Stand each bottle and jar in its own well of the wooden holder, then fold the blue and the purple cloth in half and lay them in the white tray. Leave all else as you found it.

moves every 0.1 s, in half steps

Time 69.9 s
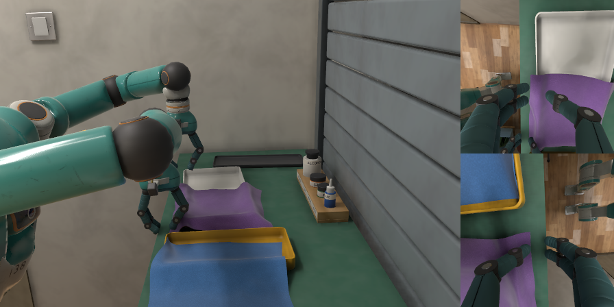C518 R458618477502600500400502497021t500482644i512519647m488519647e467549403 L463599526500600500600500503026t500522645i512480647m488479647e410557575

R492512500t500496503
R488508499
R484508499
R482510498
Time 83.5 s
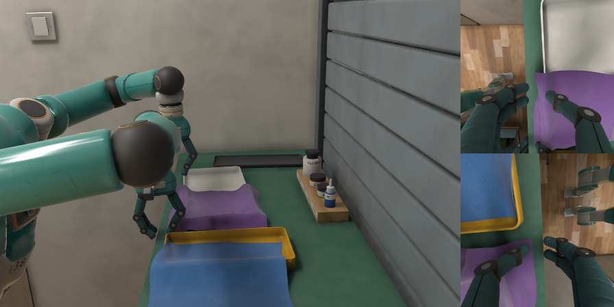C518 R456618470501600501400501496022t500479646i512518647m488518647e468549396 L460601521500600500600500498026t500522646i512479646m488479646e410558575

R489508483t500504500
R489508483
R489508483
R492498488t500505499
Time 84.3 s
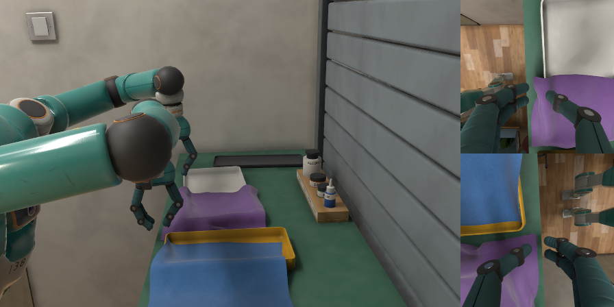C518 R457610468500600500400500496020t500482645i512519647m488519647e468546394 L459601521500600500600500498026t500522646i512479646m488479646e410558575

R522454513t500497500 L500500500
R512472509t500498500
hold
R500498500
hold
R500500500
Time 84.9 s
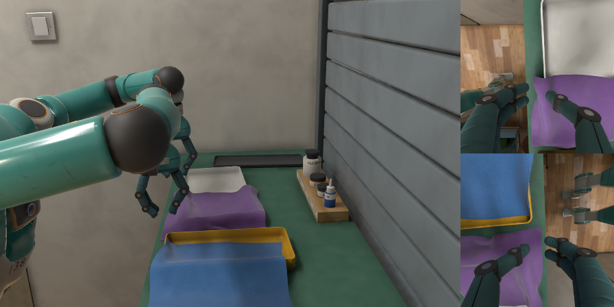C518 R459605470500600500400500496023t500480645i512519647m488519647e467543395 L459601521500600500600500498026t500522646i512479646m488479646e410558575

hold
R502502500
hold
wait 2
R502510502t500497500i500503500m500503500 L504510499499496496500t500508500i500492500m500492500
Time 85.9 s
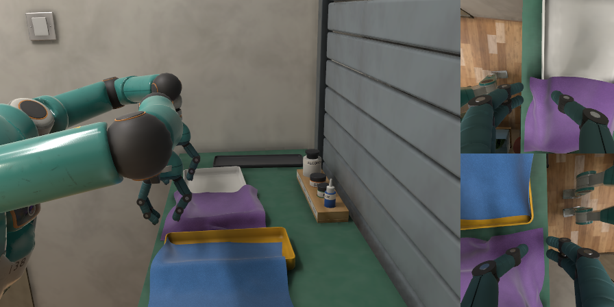C518 R460610471500600500400500496028t500477645i512522647m488522647e468547396 L461606520506600501600494506045t500531646i512470647m488470647e409559576

R503532503 L502534498
R503528503 L500534500
R502522500 L500534500
R500518500 L498530500
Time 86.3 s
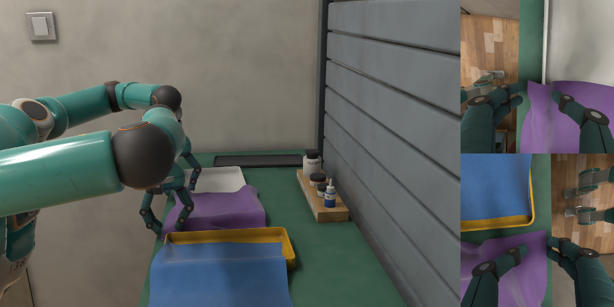C518 R461616471500600500400500496028t500477645i512522647m488522647e468550396 L461613520507600501600493507046t500532646i512469647m488469647e409562576

R500516500 L494526499
R500514500 L492522500
R500512500 L492518500
L496516501
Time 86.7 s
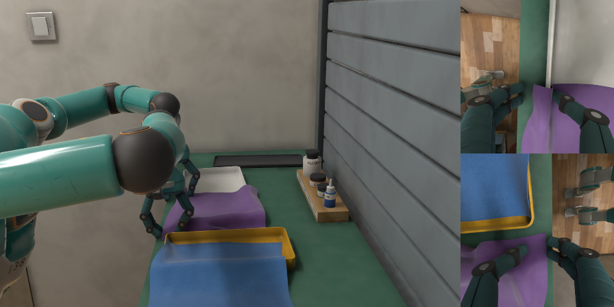C518 R461618471500600500400500496028t500477645i512522646m488522646e468552397 L460617520507600500599493507045t500533646i512471646m488471646e408563577

hold
Lm500497502
Lt500498500i500497502
Li500496502m500496502
Rt500503500i500498500m500498500 Lt500496500i500500502m500500502
R504510501t500503499i500497499 L502510500t500496499i500501500m500501500
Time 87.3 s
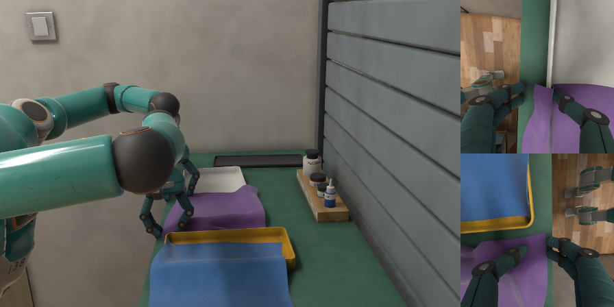C518 R461618471500600500400500496027t500477645i512521646m488521646e468552397 L460617520507600500600493507043t500532646i512472646m488472646e408563577

R506510501t500508498i500494499m500494499 L504506501t500492498i500505499m500505499
R508510500t500512496i500490497m500490497 L508504502t500487497i500510498m500510498
R510510500t500513496i500489497m500488497 L510504502i500509498
R512508501t500510497i500491498m500487497 L508502502t500489497i500509498m500509498
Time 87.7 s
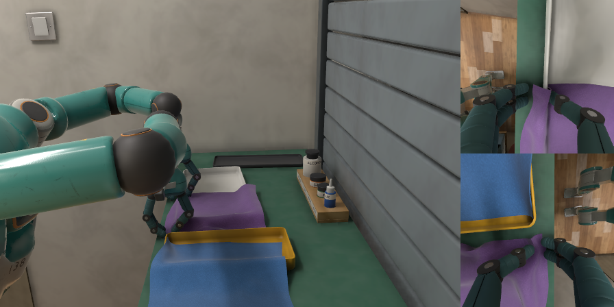C518 R461619471499600500400499496011t500487642i512514644m488518645e468552396 L461617520507600500600493507027t500523644i512479645m488479645e408563576

R510506500t500507498i500493499m500490498 L506502501t500492498i500506499m500506499
R509506498t500505499i500494499m500492499 L504500501t500491498i500507499m500506499
R509504498t500504499i500494499m500492499 L506500501t500495499i500504500m500504500
R509502498t500504499i500495498 L506500499t500504503i500497503m500497503
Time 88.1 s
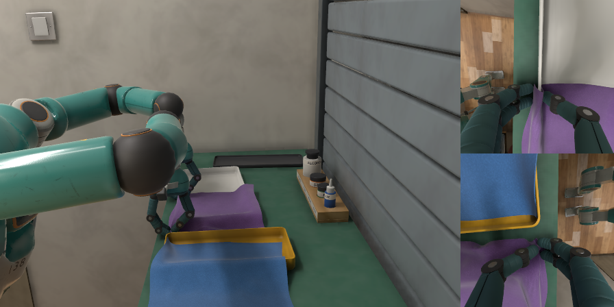C518 R463619471500600500400500496000t500494641i512508644m488511644e468552396 L462617520507600501600493507011t500514642i512486644m488486644e409564576

R509500498t500504499i500495499m500491498 L508498500t500505503
R506496499t500504499i500495498m500493498 L506494501t500499501i500501501m500501501
R506492501 L504490501t500490497i500509497m500508497
R504494501t500505498i500494498m500494498 L504484501t500488496i500510497m500510497
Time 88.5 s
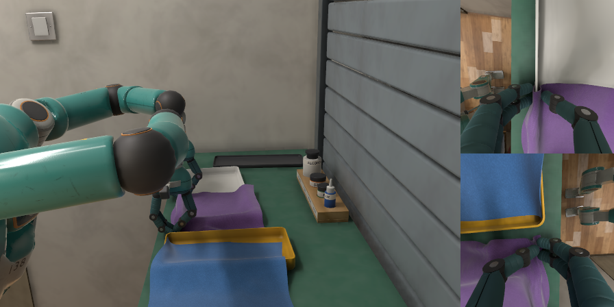C518 R464618471500600500400500496000t500495641i512507644m488507644e468552396 L463615520507600500600493507008t500512642i512487645m488487645e410564576

L504482499
R500498500 L502480498t500498500i500503500m500503500
Rt500506498i500494498 L500480500i500504500
R500498500m500494498 L498484502t500493498i500507498m500506498
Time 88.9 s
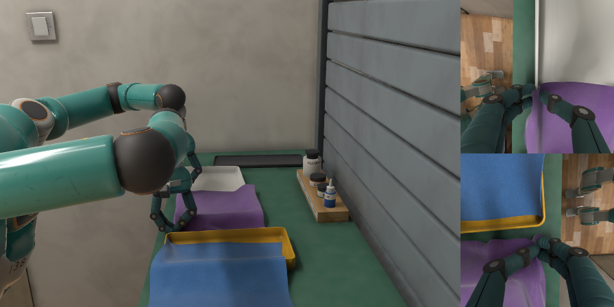C518 R464617471500600500400500496000t500495641i512507644m488507644e468552396 L464611520507600501600493507003t500510642i512490645m488490644e410562575

L498490500t500491497i500508497m500507498
Rt500506498i500493498 L496496499t500492497i500507497m500507498
Rm500493497 L496498499
Rt500507497i500492497 L496500499t500494498i500506498m500506498
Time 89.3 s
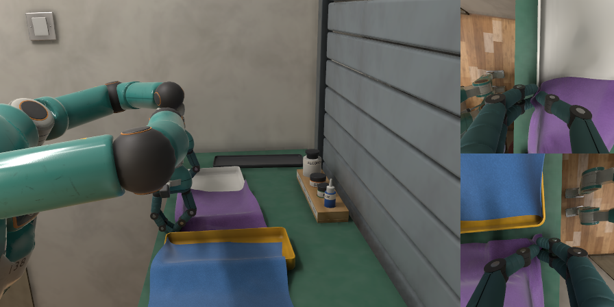C518 R464617471500600500400500496000t500495642i512507645m488506645e468551396 L463610520507600501600493507000t500506642i512493644m488493644e410562576

Rm500492497 L496500499
hold
L498498502t500493497i500507498m500507498
Rt500508497
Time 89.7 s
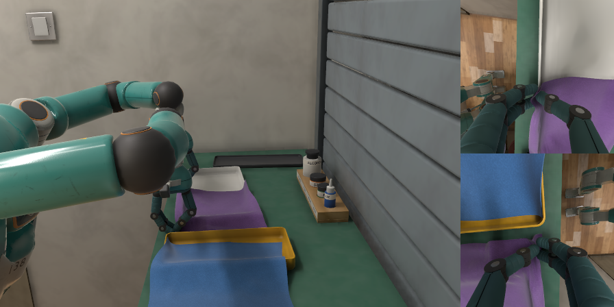C518 R464617471500600500400500496000t500495642i512506645m488506645e468551396 L462610520507600501600493507000t500506642i512493644m488493644e410561576

Ri500492497 L500498500
R500496500e498488498 L500496500t500492496i500507497
R500492500i500491496e498486498 L500492500m500507497
R500484500t500508496m500491496 L500486500
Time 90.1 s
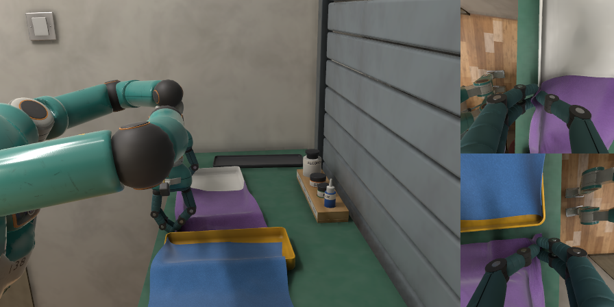C518 R464616471500600500400500496000t500495643i512507646m488506645e468550396 L462609520507600501600493507000t500507642i512494645m488494645e410561576

R498474500 L500478500
R500438500 L500464500
R500412500 L500460500
R498434500 L500474500
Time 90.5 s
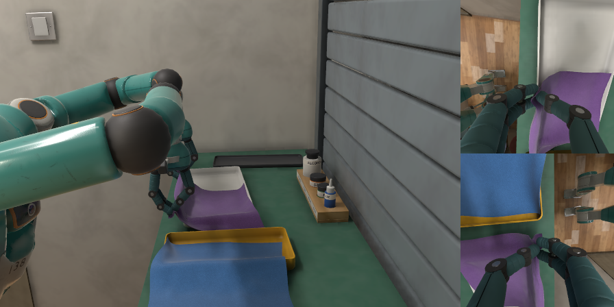C518 R464604471500600500400500496000t500495643i512507646m488506645e467544396 L462603520507600501600493507000t500506642i512494645m488494645e410559575

R498476500 L500492500
hold
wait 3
L500500500
hold
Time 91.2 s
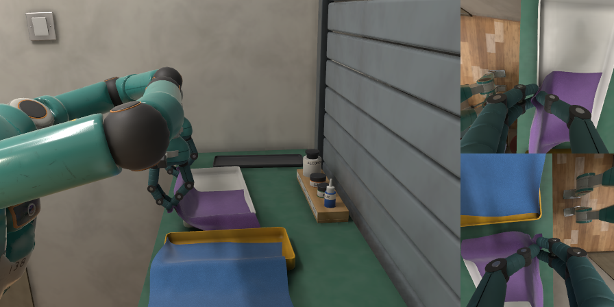C518 R464601471500600500400500496000t500495643i512507646m488506645e467543396 L462602520507600501600493507000t500506642i512494645m488494645e411559575

R502498500 L502496500
R507486504 L505486503
R513472505500498498500 L511474506
R519460508501498496500 L517460508500498498500
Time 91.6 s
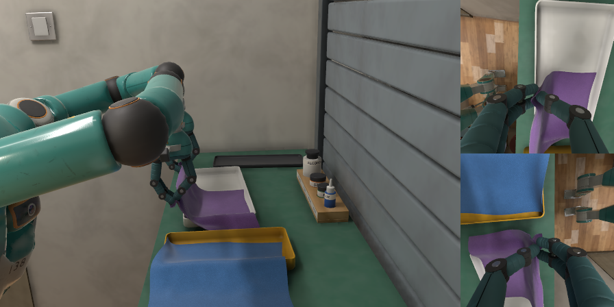C518 R466597472501600500400501496000t500495643i512507646m488506645e467541397 L464598521507600501599493507000t500507642i512494645m488494645e411558575

R527448510501498496500e490468508 L523448509
R532434513501498496500e490476506 L530434513500498498500e517472489
R535424516501496494500e485462521 L531424517500498498500e511452488
R532418521499496494500e479454530 L525416524501498496500e503444488
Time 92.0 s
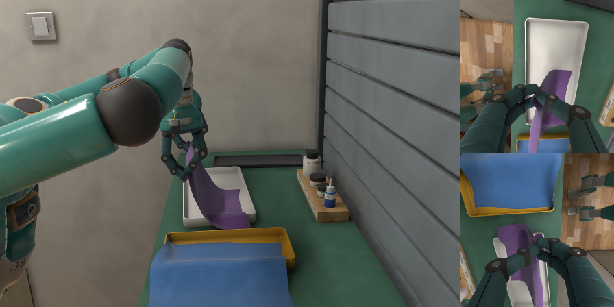C518 R473585474504600501400504494000t500495643i512507646m488506645e464535399 L470585523508600501599492509000t500507642i512494645m488494645e415552573

R523412527499496494500e473452539 L516412530e495446495
R504414538501496494500e470456545 L500412539499498496500e480448500
R489418543502496492500 L484418544e466454505
R476430546502498492500 L468430544501498496500e459466510
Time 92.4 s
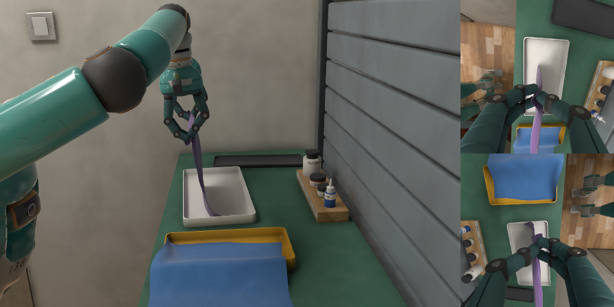C518 R474565483509600501401509491000t500495643i512507646m488506645e458525409 L470565532511599501599489510000t500507642i512494645m488494645e411541572

R468442542499498494500 L462442543e459478511
R468458536499498496500 L463456537500498498500
R471468529501498496500 L469468530
R479478522 L477478522
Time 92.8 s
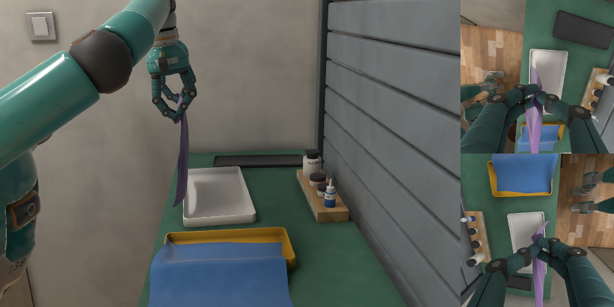C518 R468556491512599501401512490000t500495643i512507646m488506645e451519418 L462556540513599501599487511000t500507642i512494645m488494645e402537574

R487486514 L485486513
R494494507 L492494507
R498498502
hold
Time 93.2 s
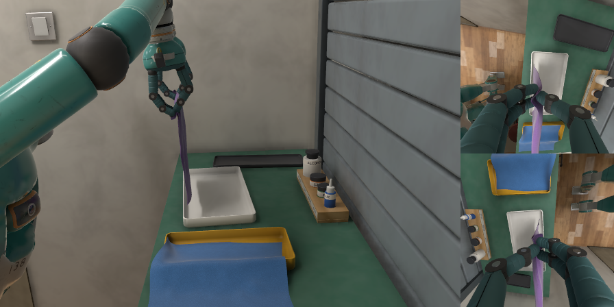C518 R466555492512599502401512490000t500495643i512507646m488506645e449518420 L461554541513599501599487511000t500507642i512494645m488494645e401537575

hold
hold
hold
hold
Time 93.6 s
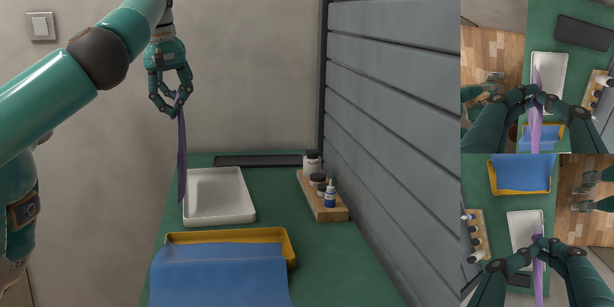C518 R466555492512599502401512490000t500495643i512507646m488506645e450518420 L461555541512599501599487511000t500507642i512494645m488494645e401537575

hold
hold
hold
hold
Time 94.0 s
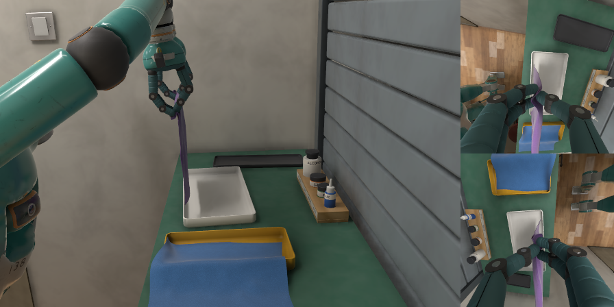C518 R466555492512599502401512490000t500495643i512507646m488506645e450518420 L461555541512599501599487511000t500507642i512494645m488494645e401537575

hold
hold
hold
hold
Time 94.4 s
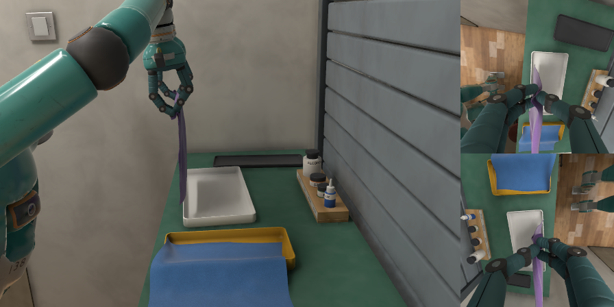C518 R466555492512599502401512490000t500495643i512507646m488506645e450518420 L461555541512599501599487511000t500507642i512494645m488494645e401537575

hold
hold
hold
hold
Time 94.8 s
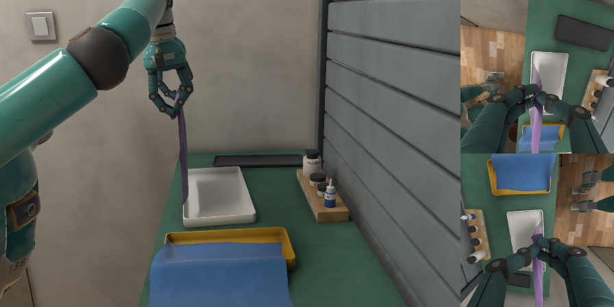C518 R466555492512599502401512490000t500495643i512507646m488506645e450518420 L461555541512599501599487511000t500507642i512494645m488494645e401537575

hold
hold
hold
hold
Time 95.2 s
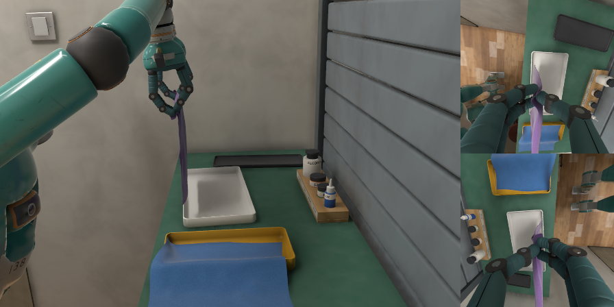C518 R466555492512599502401512490000t500495643i512507646m488506645e450518420 L461555541512599501599487511000t500507642i512494645m488494645e401537575

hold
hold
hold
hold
R506500501 L506500501
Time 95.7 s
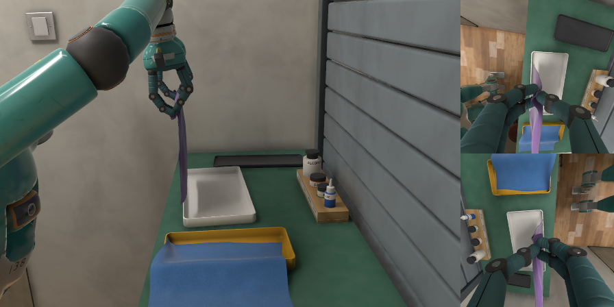C518 R466555492512599502401512490000t500495643i512507646m488506645e450518420 L461555541513599501599487511000t500507642i512494645m488494645e401537575

R512500501 L512500501
R514500501 L514500501
R512500501 L512500503
R508500502 L508500502
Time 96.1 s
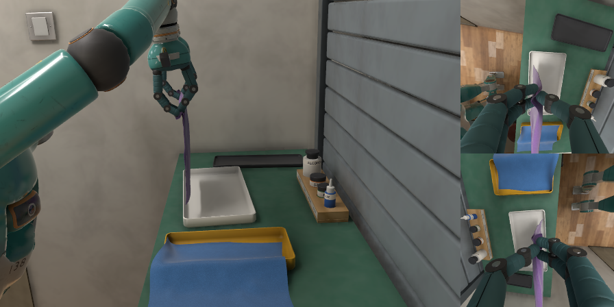C518 R469555492512599502401512490000t500495643i512507646m488506645e449519420 L464555542512599501599487511000t500507642i512494645m488494645e403537574

hold
hold
hold
hold
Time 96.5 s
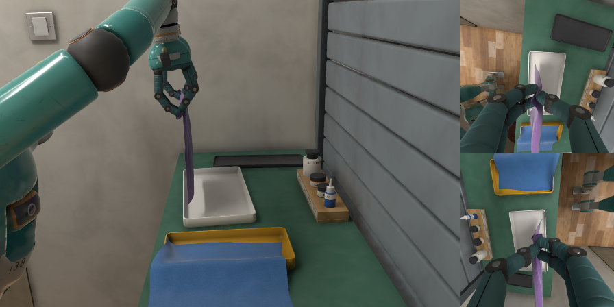C518 R469555492512599502401512490000t500495643i512507646m488506645e449519421 L464555541512599501599487511000t500507642i512494645m488494645e403537574

hold
hold
R500498500
hold
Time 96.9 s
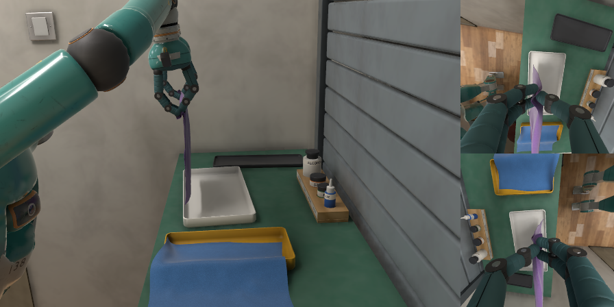C518 R469554492512599502401512490000t500495643i512507646m488506645e449519421 L464555541512599501599487511000t500507642i512494645m488494645e403537574

hold
hold
hold
hold
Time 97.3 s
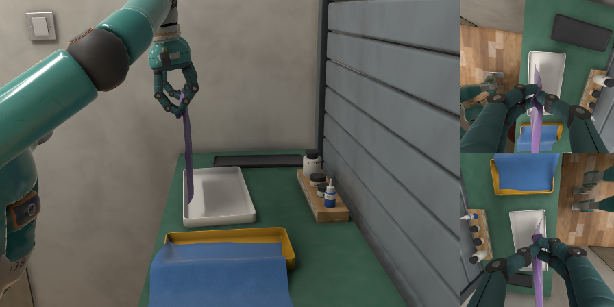C518 R469554492512599502401512490000t500495643i512507646m488506645e449519421 L464555541512599501599487511000t500507642i512494645m488494645e403537574

R510514500500500498500 L510514500500500498500
R522530503501500496500 L524530503501500496500
R538548504501500494500 L538546506501500494500
R548556506499500494500 L548556506499500494500
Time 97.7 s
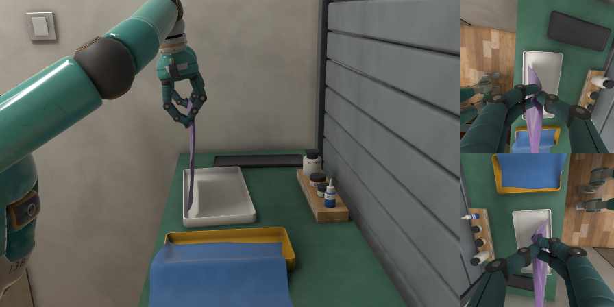C518 R475562493515599502402516490000t500495643i512507646m488506645e451522420 L470562542515599502598484511000t500507642i512494645m488494645e403539575

R558562506500500492500 L556562506500500492500
R562564507502500492500e514530503 L562564507502500492500e515514499
R566564506502500492500 L566562508502500492500
R568562507502500492500 L566560508502500490500
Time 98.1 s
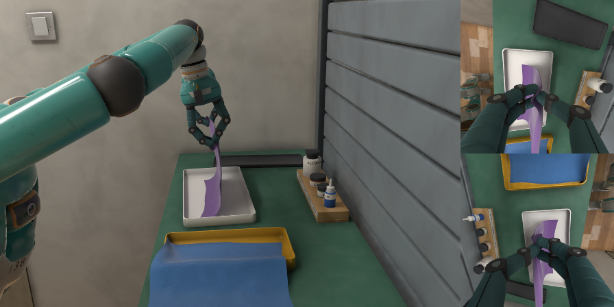C518 R487574494520598502403520490000t500495643i512507646m488506645e454529422 L481574543520598502597480511000t500507642i512494645m488494645e407542574

R568562509502500490500 L566564508502500490500
R566560508500500490500 L566562508500500490500
R560554507500500492500 L560554507500500492500
R552548507501500494500 L552546507502500492500
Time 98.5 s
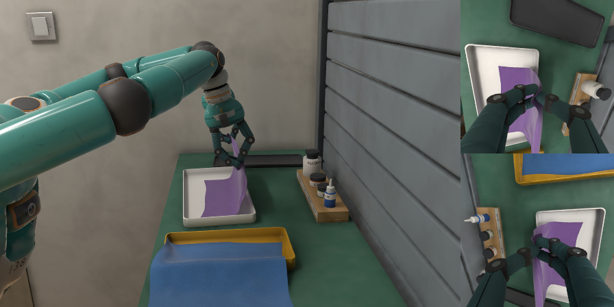C518 R502588496526596503404526490000t500495643i512507646m488506645e455538426 L497588545526596502596474511000t500507642i512494645m488494645e413548572

R538536504501500494500 L538536506
R526524504 L526524504501500496500
R514510501 L512512501
R504504501500500498500
